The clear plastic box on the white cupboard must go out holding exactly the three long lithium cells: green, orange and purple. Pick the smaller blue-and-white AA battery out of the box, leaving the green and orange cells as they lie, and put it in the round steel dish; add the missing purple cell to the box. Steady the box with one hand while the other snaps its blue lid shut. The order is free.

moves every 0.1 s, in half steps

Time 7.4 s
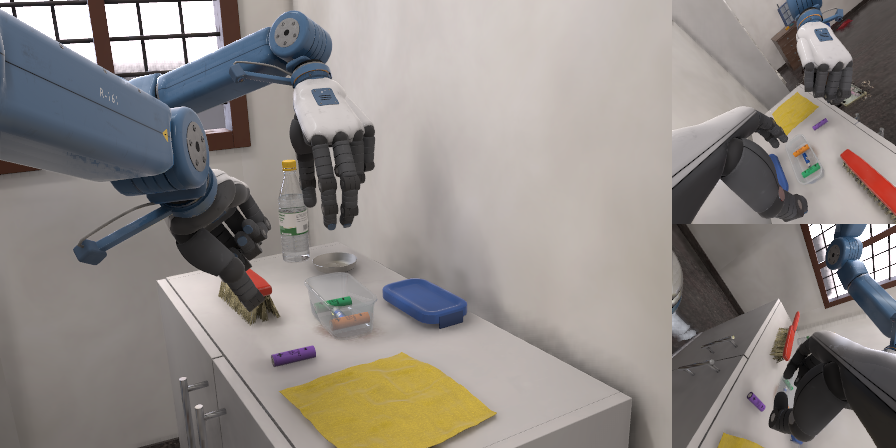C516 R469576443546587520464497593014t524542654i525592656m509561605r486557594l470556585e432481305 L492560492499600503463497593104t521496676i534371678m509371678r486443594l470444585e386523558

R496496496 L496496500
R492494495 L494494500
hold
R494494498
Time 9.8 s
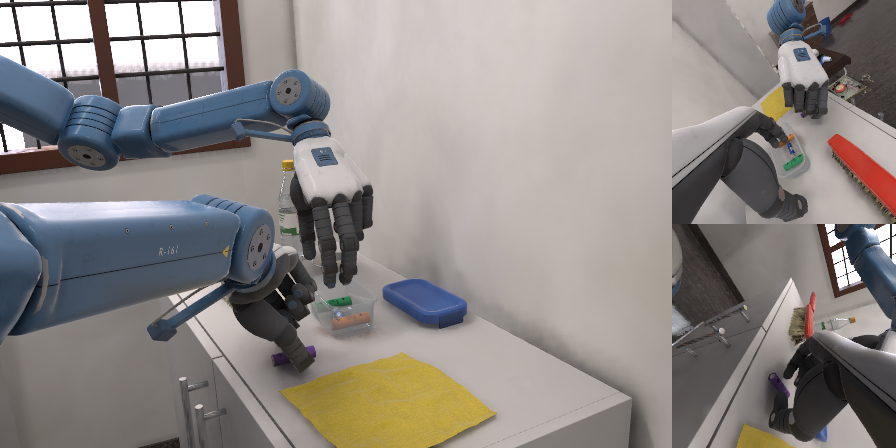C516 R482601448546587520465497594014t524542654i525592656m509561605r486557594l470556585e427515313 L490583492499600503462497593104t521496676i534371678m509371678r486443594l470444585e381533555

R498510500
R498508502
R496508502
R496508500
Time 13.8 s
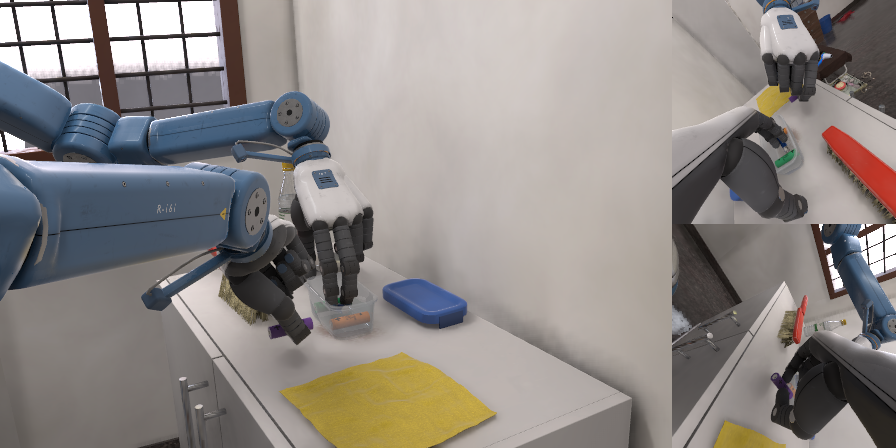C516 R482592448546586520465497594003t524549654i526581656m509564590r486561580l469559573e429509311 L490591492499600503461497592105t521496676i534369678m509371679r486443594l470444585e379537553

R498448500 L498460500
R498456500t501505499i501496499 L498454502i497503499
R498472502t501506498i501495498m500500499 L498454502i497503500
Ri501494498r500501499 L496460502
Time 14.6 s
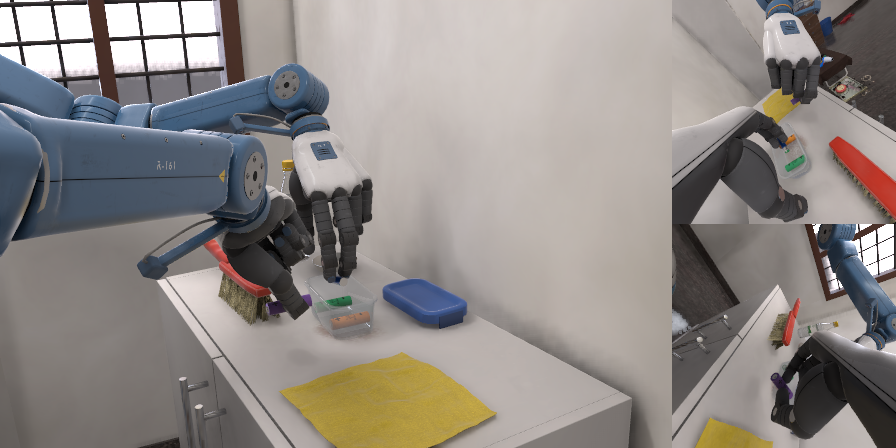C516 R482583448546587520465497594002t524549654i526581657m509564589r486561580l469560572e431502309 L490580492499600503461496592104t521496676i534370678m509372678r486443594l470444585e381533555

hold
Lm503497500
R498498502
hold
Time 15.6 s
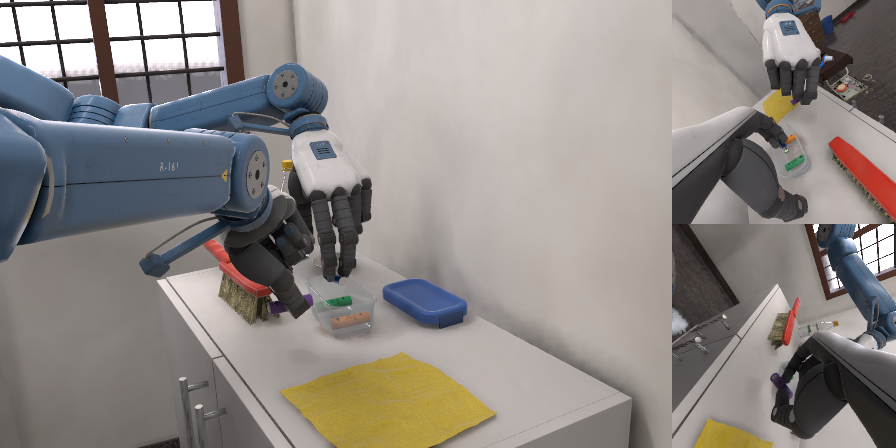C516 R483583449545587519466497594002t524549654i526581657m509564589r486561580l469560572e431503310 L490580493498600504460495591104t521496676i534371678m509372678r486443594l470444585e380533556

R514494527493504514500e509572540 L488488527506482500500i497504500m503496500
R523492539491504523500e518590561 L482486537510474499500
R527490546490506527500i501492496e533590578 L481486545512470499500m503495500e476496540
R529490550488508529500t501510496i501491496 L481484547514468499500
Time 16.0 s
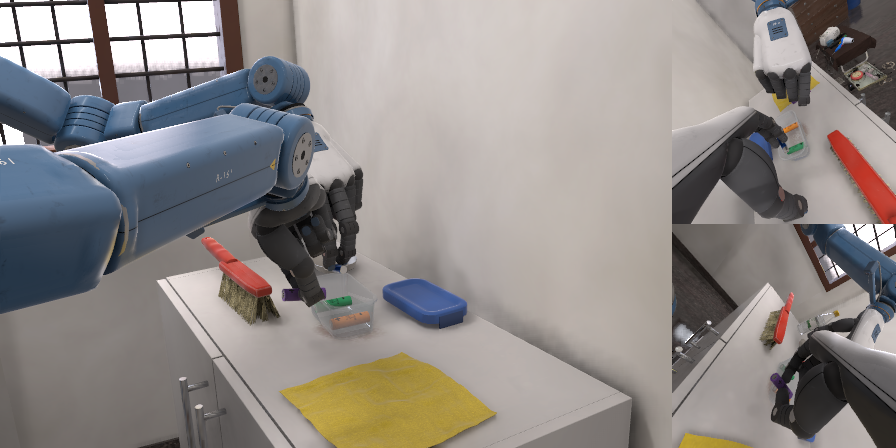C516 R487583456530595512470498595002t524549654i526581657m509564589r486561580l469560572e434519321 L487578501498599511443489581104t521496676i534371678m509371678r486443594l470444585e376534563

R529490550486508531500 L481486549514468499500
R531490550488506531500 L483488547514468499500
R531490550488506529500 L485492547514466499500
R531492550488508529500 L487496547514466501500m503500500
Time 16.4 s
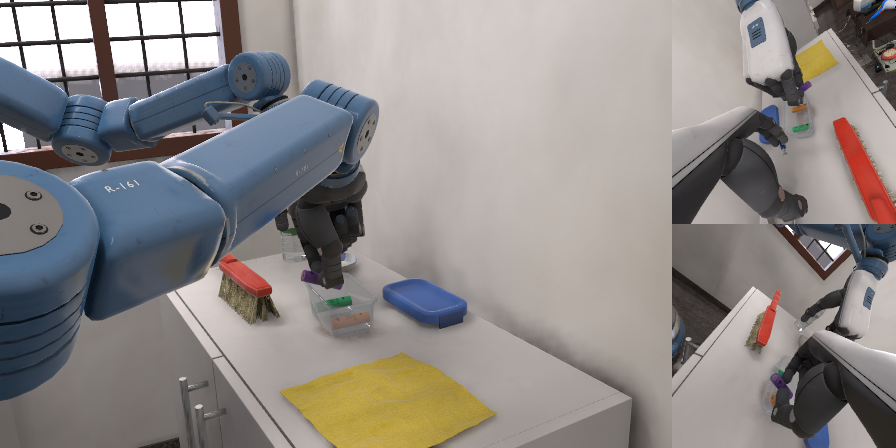C516 R493582466507600502475500597002t524549655i526581657m509564589r486561580l469560572e445529340 L484576512494598520424483563105t521496676i533375678m509366678r486443594l470444585e371534569

R531490550488508527500 L489500547514468501500
R529492548488506527500 L491502547516468501500i497498500m503504500
R525494540489506523500 L493504547516468499500i502497500m499503500
R518494529493504516500 L495506546514468499500i503497500m497503500
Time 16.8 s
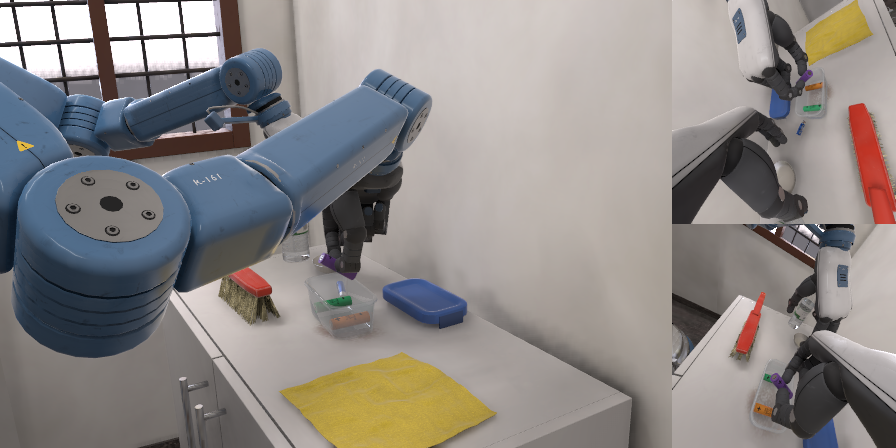C516 R498581475487599494479503598002t524549655i526581657m509564589r486561580l469560572e454533360 L482577523489595528411478541104t521496676i532373678m511369678r486443594l470444585e369533572

R509496515497502508500 L495508546514468501500
L495508546516468501500
R498496500500502498500 L495508544516468501500i500499500
Rt502507497i501494496 L495508544516470499500i500499500
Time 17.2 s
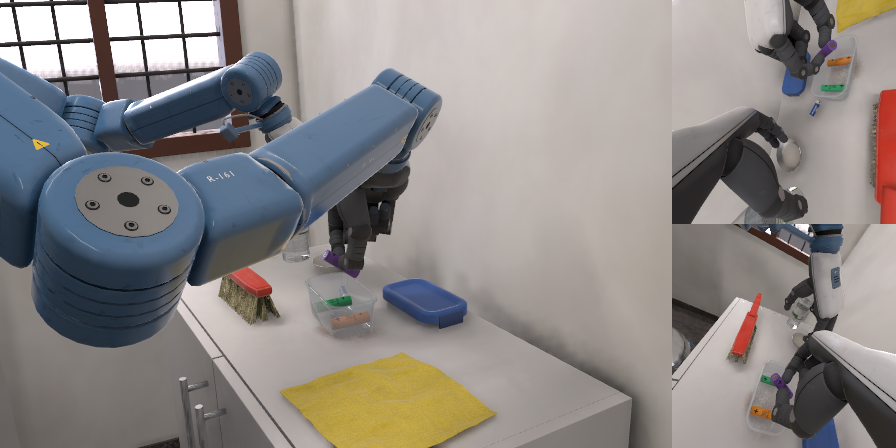C516 R499581476485599493479504598002t524549655i526581657m509564589r486561580l469560572e456533364 L481579533481592533405475516104t521496676i533371678m509371678r486443594l470444585e369533572

Rt502504498i501496498 L496508538512474499500
L496506530510480501500
Rt501505498r499500500l501499501 L497502518506488502500
Rt500505498m500500501 L498498506504496500500
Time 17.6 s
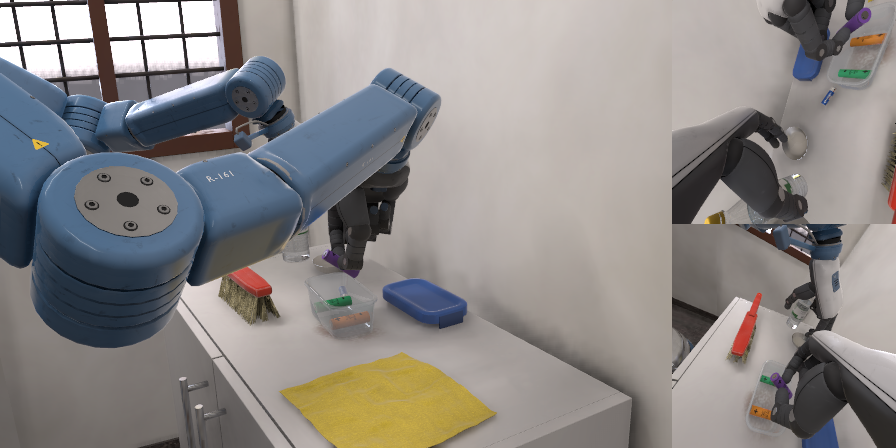C516 R499581476485599493480504598002t525549655i526581657m509564589r486561580l469559572e456533364 L481580539476590536403474502104t521496676i533371678m509371678r486443594l470444585e369533571

hold
hold
hold
Lt500501500i500499500m500502500
Lt500505501i497494501m499519495
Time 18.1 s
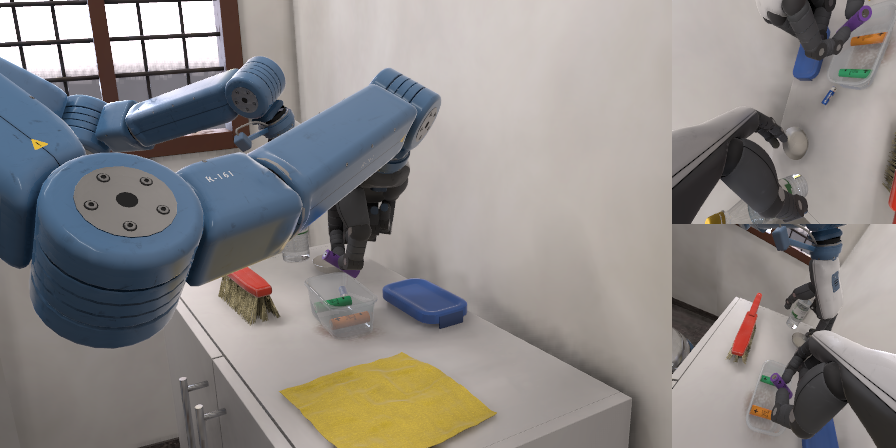C516 R499581476485599493480504598002t524549655i526581657m509564590r485561580l469559573e456533363 L481580538477590536403474502104t521497676i533370678m509372678r486443594l470444585e370533571

Lt500512500i493488500m498549474
Lt500515500i492488500m499557448
Lt500513499i491488498m501542437
Lt500508499
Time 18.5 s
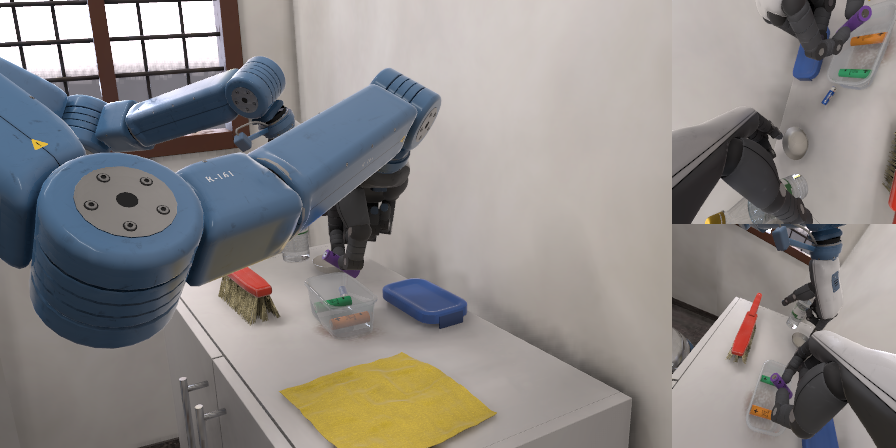C516 R499581476485599493480504598002t524549655i526581657m509564590r485561580l469559573e456533363 L481580538477590536403474502097t521512676i524355678m508434625r486443594l470444585e370533571

hold
Lm500501495
hold
R496504500 Lt500493502i500510502m500500499
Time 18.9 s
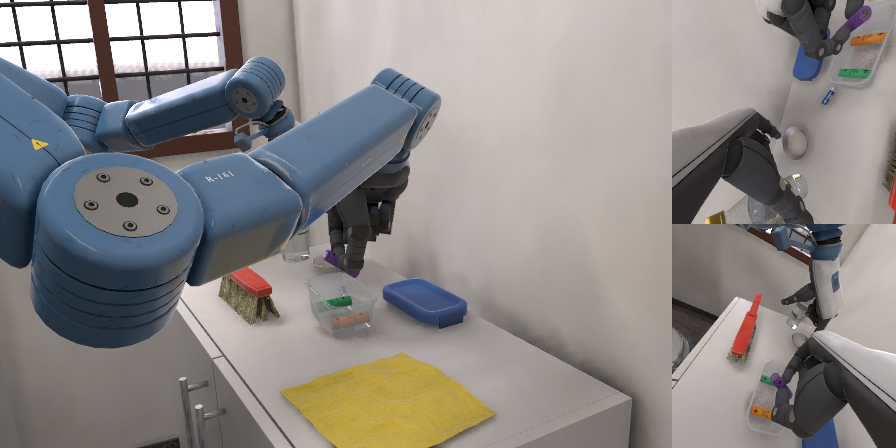C516 R499581476485599493480504598002t524549655i526581657m509564590r485561580l469559573e456533363 L481580538477590536403474502100t521516675i521352676m508438606r486443594l470444585e370533571

R494518500 Lt500490502i500513502
R492534501500502500500 Lt500487501i500514501
R494540498 Lt500490500i500511500
R496542498 Li500510500
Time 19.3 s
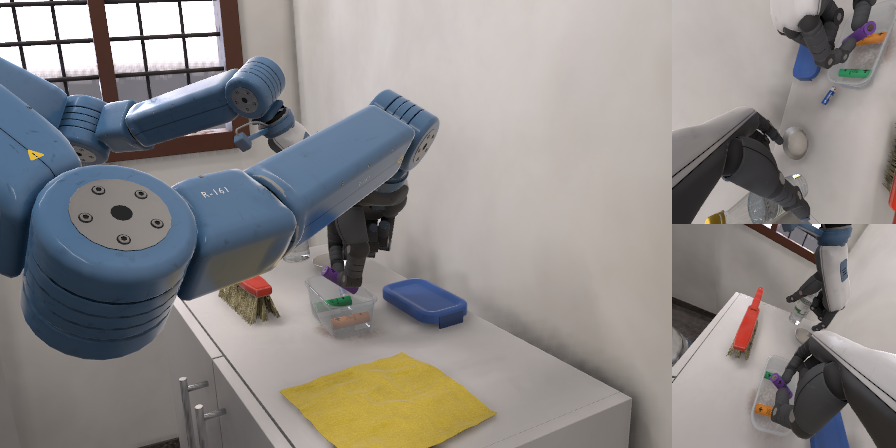C516 R498588476485599493481504598002t524549655i526581657m509564590r485561580l469559573e454535363 L481580538477590536403474502074t522500679i521371678m509438605r486443594l470444585e370533571

R498540502 Li500510500
R496536502 Lt500513498i500510500
R496526500 Li500510500
R498518500 Li500511495
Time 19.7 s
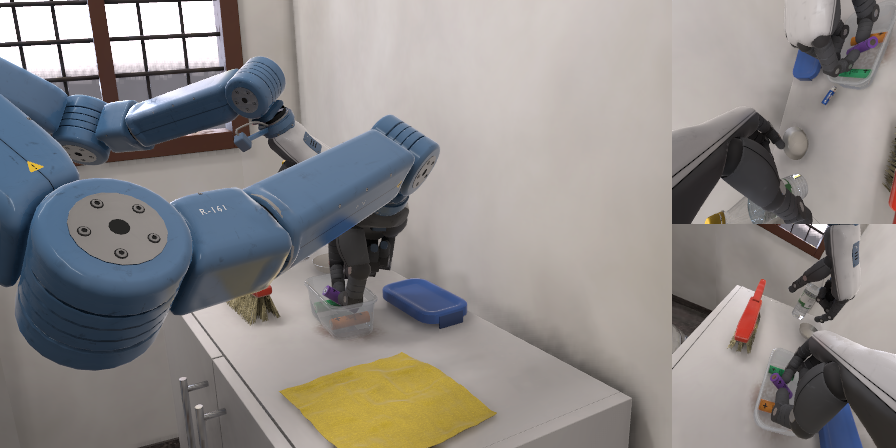C516 R498595476485599493480504598002t524549655i526581657m509564590r485561580l469559573e452538364 L481580538477590536403474502079t522512676i521384678m509438605r486443594l470444585e370533571

R498516500t501505498 Lt500501500i500511489
R496518498t501506497i501495497 Li501510484
R496518496t501507497i501494497m500501500 Li502508484
Ri501493496 Li502508490
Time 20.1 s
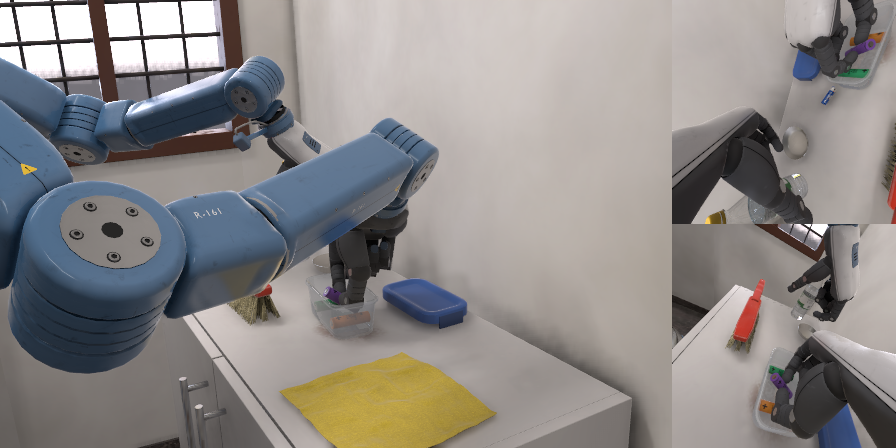C516 R499596477486599496481502598002t524549655i526581657m509564589r485561580l469559573e452538364 L481580538477590536403474502072t522511677i523399658m509438605r486443594l470444585e370533571

Rt501508497i501492496m500501500l500500499 Li502509496
Rt501509496i502491495 Li501510499
Rr500500499 L498498500t500494501i500500499m500500499r500500499l501500499
Lt500499500i500501500m500500501r500500501l501500500
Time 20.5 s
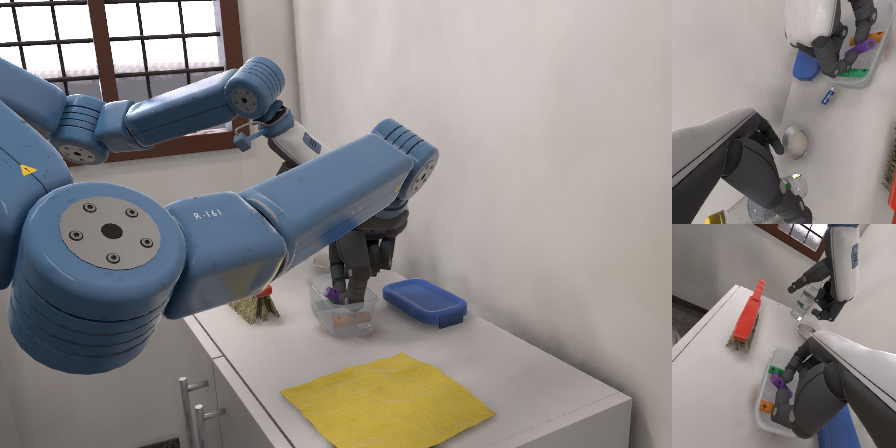C516 R499596477487599496481501598002t524549655i527581657m509564589r485561579l468559572e451539364 L481580538477590536403474502065t522508677i524406656m509438605r486443593l470444584e370533571

Lt499497500i500503500m500500501r500500501
Lt499496499
Lt500491500
Lt500490500
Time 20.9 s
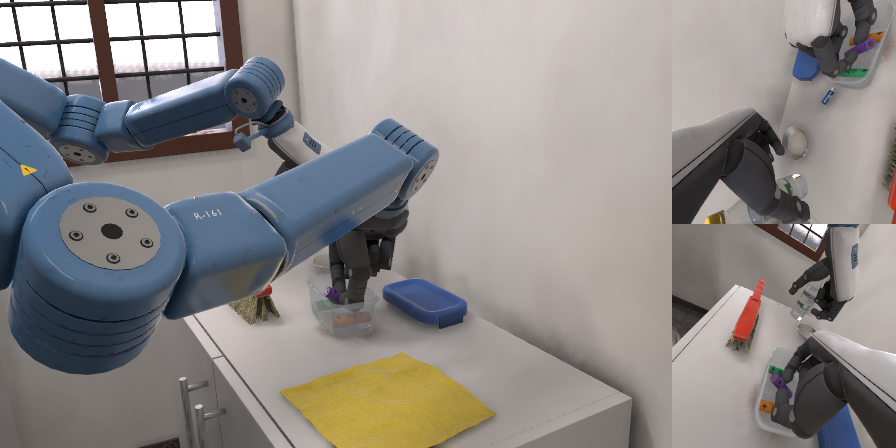C516 R499596477487599496481501598002t524549655i527581657m509564589r485561579l468559572e451539364 L481580538477590536403474502058t521503677i525409657m509439606r486443594l470444585e370533571

Lt500490500
Lt500491500
Lt500493500
Lt500493500
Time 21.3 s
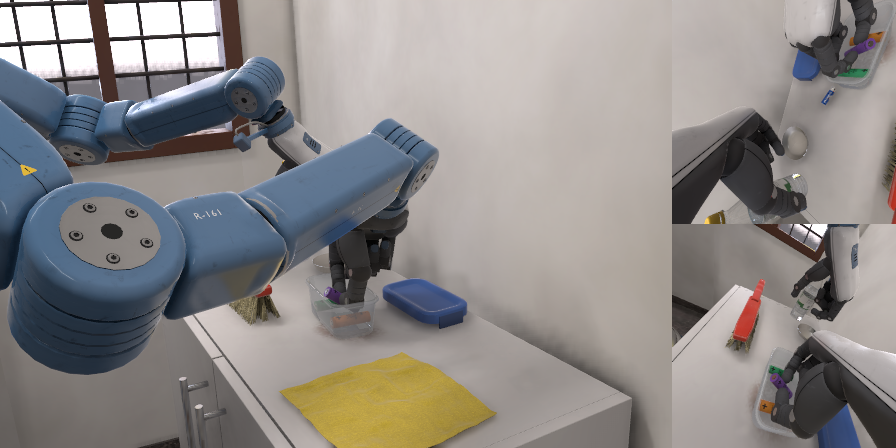C516 R499596477487599496481501598002t524549655i527581657m509564589r485561579l468559572e451539364 L481580538477590536403474502047t521492677i525409657m509439606r486443594l470444585e370533571

Lt500494500
Lt500495500
Lt500495500
Lt500493499
Lt500491494
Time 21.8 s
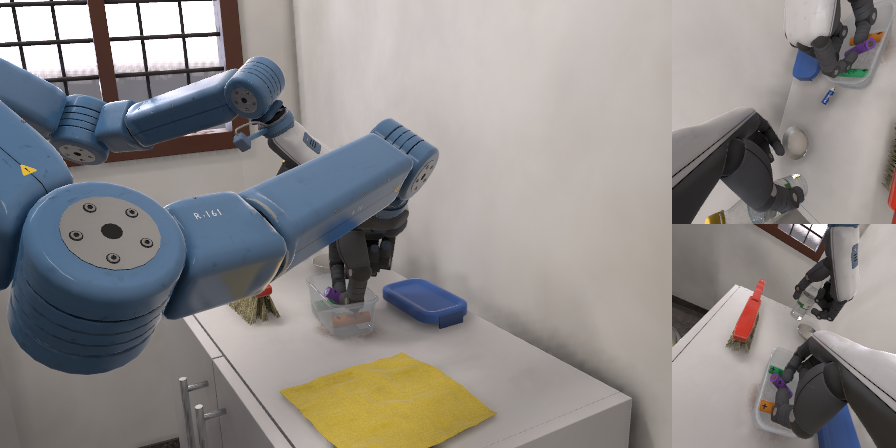C516 R499596477487599496481501598002t524549655i527581657m509564589r485561579l468559572e451539364 L481580538477590536403474502036t521481676i525409657m509439606r486443594l470444585e370533571

Lt501493493
Lt500497496
Lt500497492
Lt501494486
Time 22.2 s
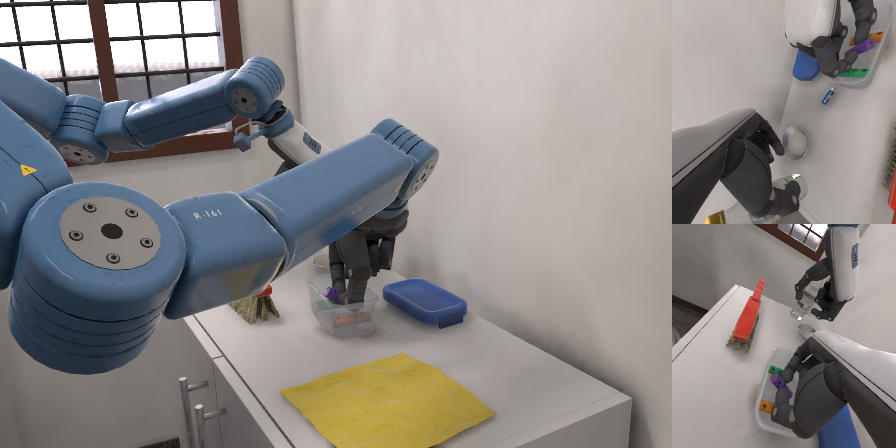C516 R499596477487599496481501598002t524549655i527581657m509564589r485561579l468559572e451539364 L481580538477590536403474502029t522474667i525409657m509439606r486443594l470444585e370533571

Lt502491485
Lt501490491
Lt501490497
Lt501492499
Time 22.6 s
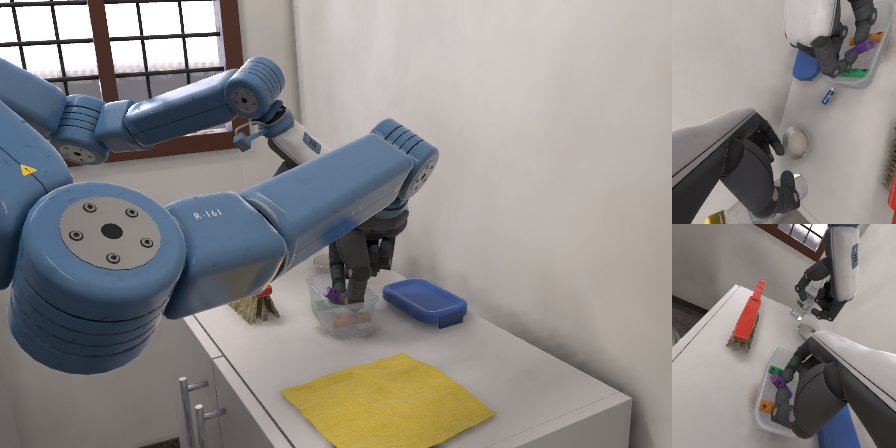C516 R499596477487599496481501598002t524549655i527581657m509564589r485561579l468559572e451539364 L481580538477590536403474502016t524461655i525409657m509439606r486443594l470444585e370533571

hold
hold
R496516496 Lt500502500r500500499
R496512496 Lt500499499i501504498m500500498r500500498l500500498
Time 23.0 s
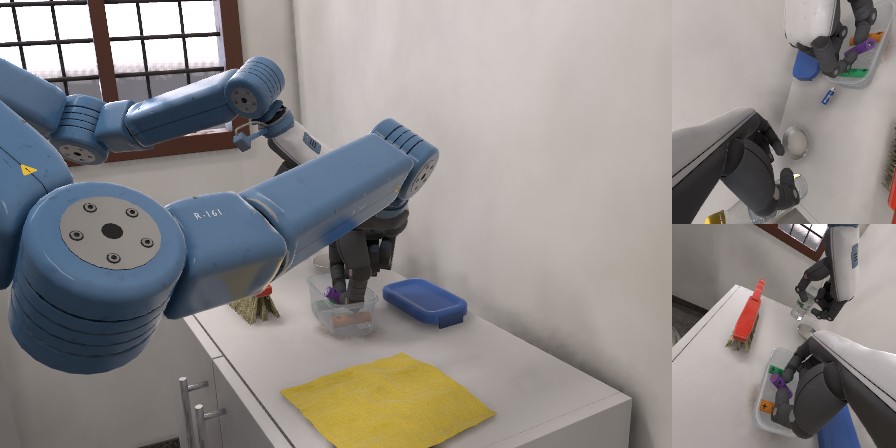C516 R499596477487599496481501598002t524549655i527581657m509564589r485561579l468559572e451539364 L481580538477590536403474502014t524459654i525409657m509439606r486443594l470444585e370533571

R496508496496500502500 Lt500500501i500501500m500499500r500500499l500501500
R496504498 Lt500499500i500501500
R496500498498500500500 Lt500496499i500503499m500500498r500500498l500500498
R496498498 Lt500498500i500499500m500500501r500500501l500499500
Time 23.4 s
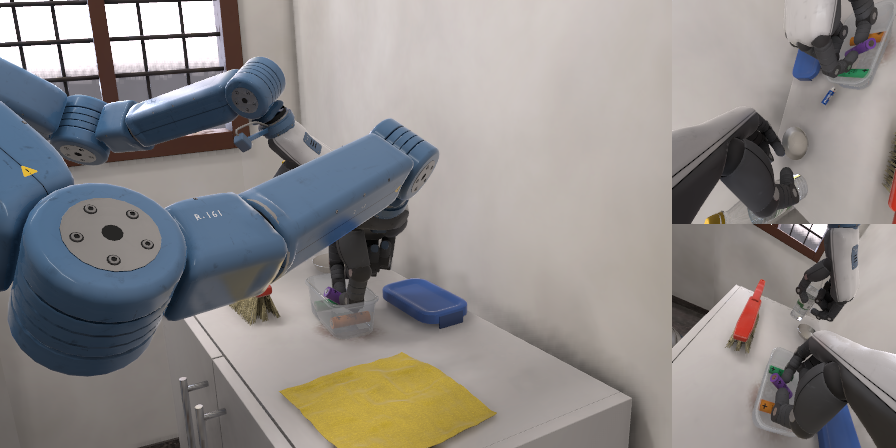C516 R499596477487599496480501598002t525549655i527581657m509564589r485561579l468559572e451539364 L481580538477590536403474502010t524456654i525412656m509438604r486443592l470445583e370533571

R496496500 Lm500500501
Lt500501501
R498496500t501508496i501492496m500500499l501501500 Ll501500501
Rt500507497i500494497
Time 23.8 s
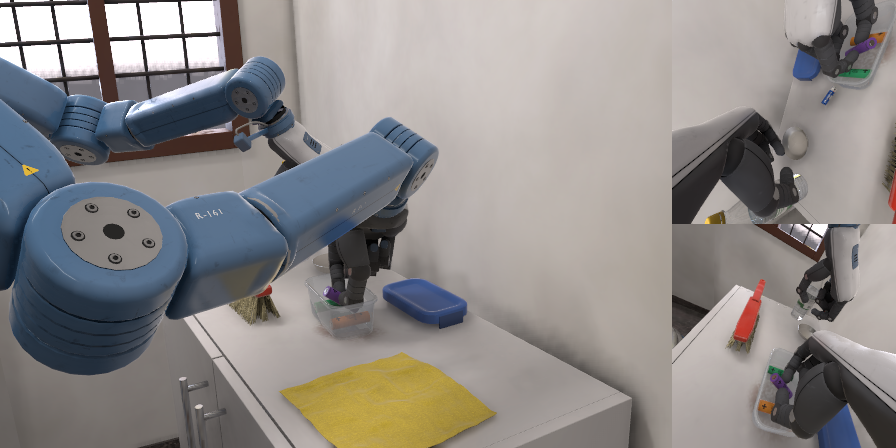C516 R499596477486599496480502598002t525549655i526581657m509564589r485561579l469559572e451538364 L481580538477590536403474502012t524457655i525410656m509438605r486443594l470444585e370533571

hold
Rt501505498i501495498
R496496500t501502499i501498499
Rt500499500i501500500l500499500
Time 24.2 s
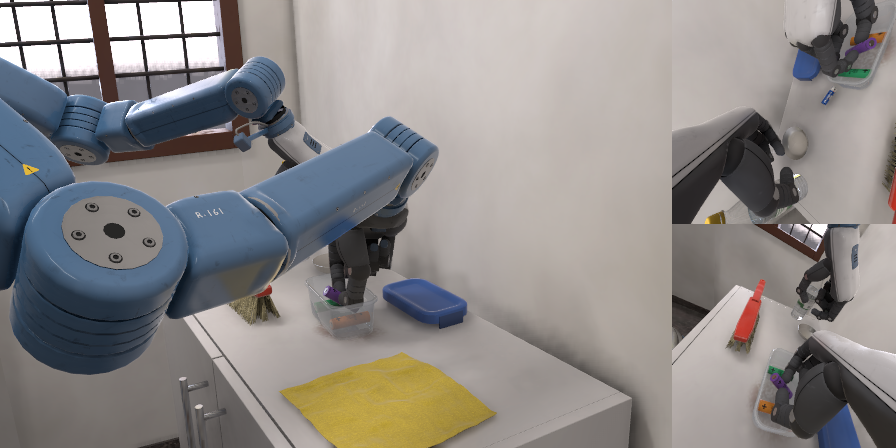C516 R498595477486599495481502598003t525549655i526581657m509564589r485561579l469560572e452538364 L481580538477590536403474502012t524457655i525410656m509438605r486443594l470444585e370533571

R498494500t500499500i500501500l500499500
Rt500499500i500501500l501500500
Rt500498500i499504500m500499504r500499502l501499502
R496494500t500496500i499506500m500498509r500498506l501498507
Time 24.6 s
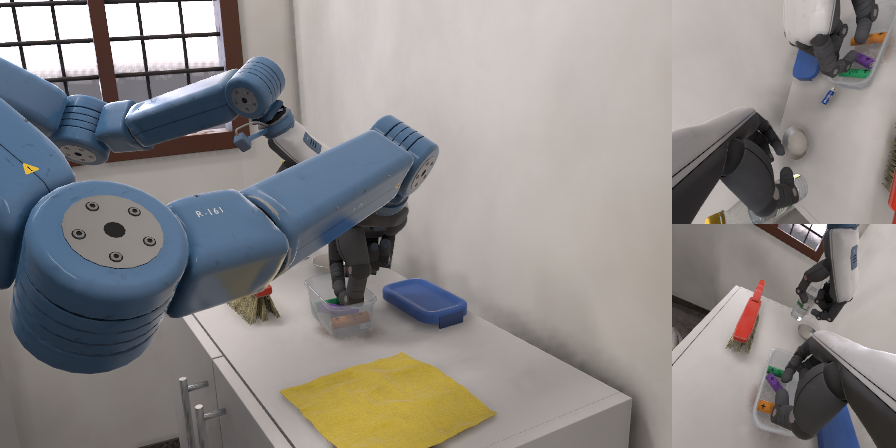C516 R499595477486599495481502598006t524547655i526584657m509563591r486560581l469558573e452538364 L481580538477590536403474502012t524457655i525410656m509438605r486443594l470444585e370533571

R496482500t500498500m500497511r500498505l501498505
R498470500m500500508r500498508
R498454500m500500506r500498507l501500502
R498442500m500500504r500499507
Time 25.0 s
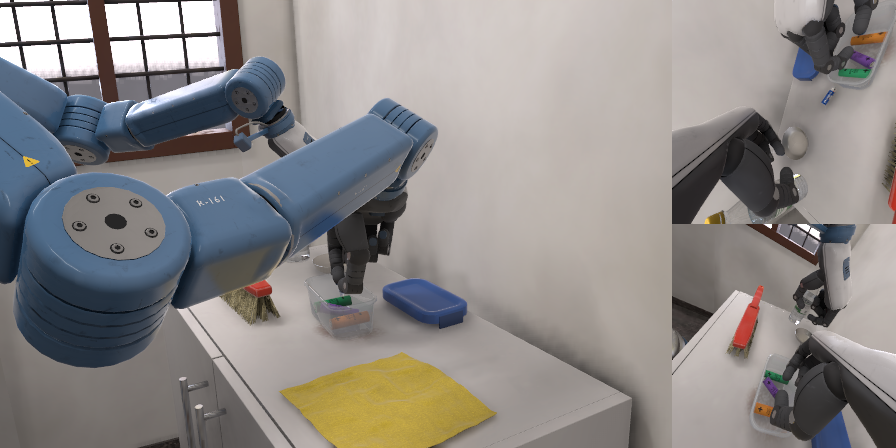C516 R499588477486599495481502598008t524545655i525588657m509562602r486557590l469557578e453536363 L481580538477590536403474502012t524457655i525410656m509438605r486443594l470444585e370533571

R500428502500502500500m500500503r500500503l500500502
R502422502500506500500m500500502r500500502l500500502
R510434503500518498500m500500502l500500502
R516456503498528496500r500500501l500500502
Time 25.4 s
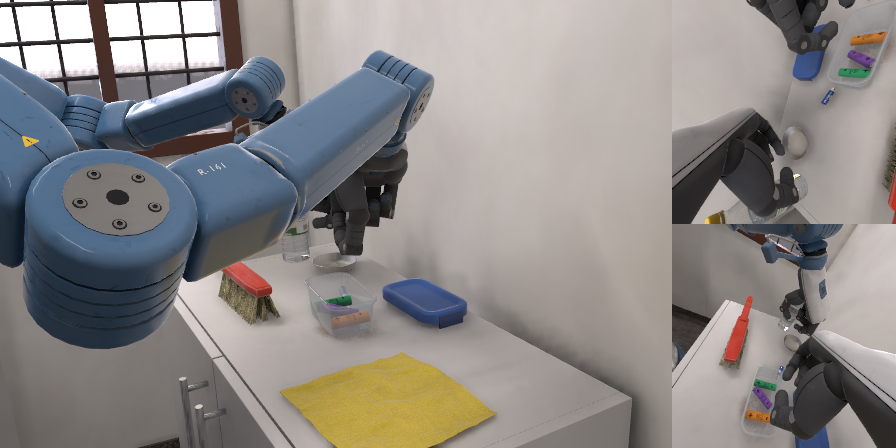C516 R500574477487599496489502599008t524545655i525588657m509561605r486557593l469557581e455532361 L481580538477590536403474502012t524457655i525410656m509438605r486443594l470444585e370533571

R518480505498534496500r500500501l500500502
R520490507500536496500l501500502
R520496507500538496500l501500502
R522496507500538496500 L498498498
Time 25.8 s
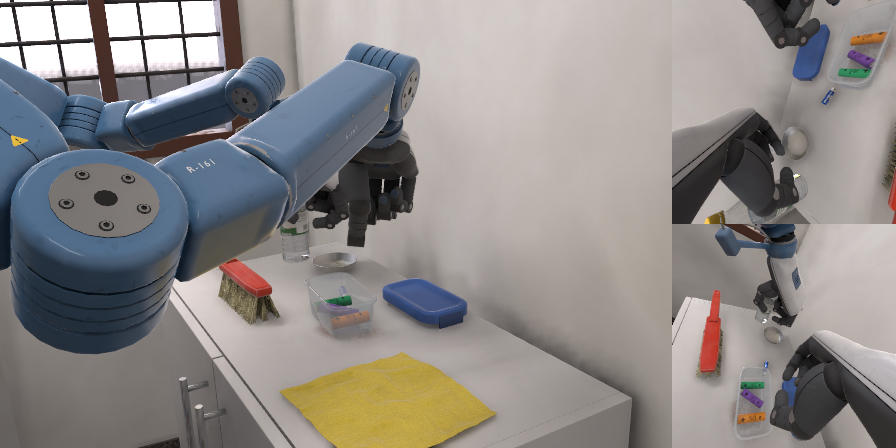C516 R505572478488599498516504599008t524545655i525588657m509561605r486557594l469557583e454531358 L481580538477590536403474502012t524457655i525410656m509438605r486443594l470444585e370533571

R520496507500536494500l500499501 L503506488498498496500
R520498507500536494500 L510514473493496492500
R520498507498536494500l501499501 L516520461491494489500
R522496507498536494500 L519524455491492487500
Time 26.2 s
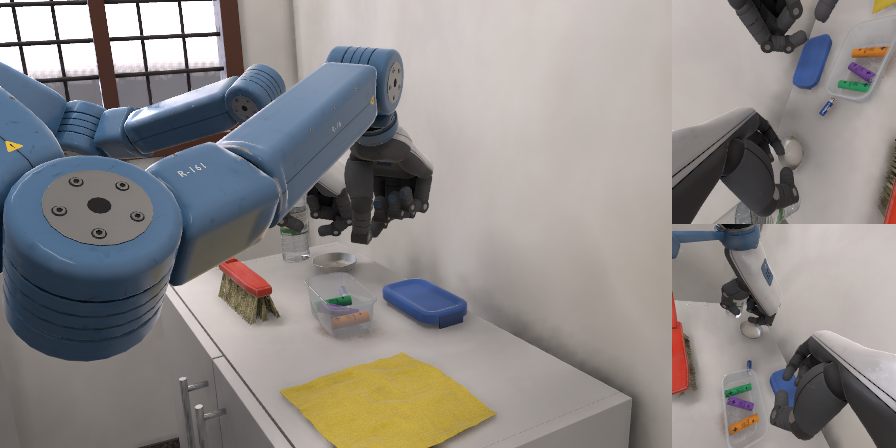C516 R511572480491600500542504591008t524545655i525588657m509561605r486557594l470556584e453532358 L484584532480593531402480499012t524457655i525410656m509438605r486443594l470444585e370536568

R521496509498536494500 L521526451489494487500e504520470
R521496509498536494500 L521526451489494487500e504518470
R520496507498536494500 L521526451489492485500
R520496507498536494500 L519528451489492485500
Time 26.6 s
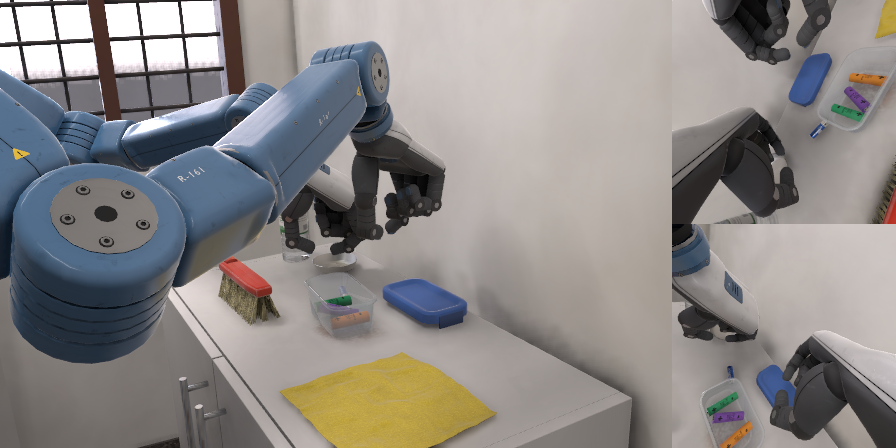C516 R516571481494600501565504576008t524545655i525588657m509561605r486557594l470555584e453534360 L490590521488597523401488495012t524457655i525409656m509438605r486443594l470444585e370541561

R518498507497536492500 L519524451489494485500
R519496509497536492500 L519526451489494485500
R517496509498532494500 L521526451489492485500
R516496507498528496500 L519526453491492487500
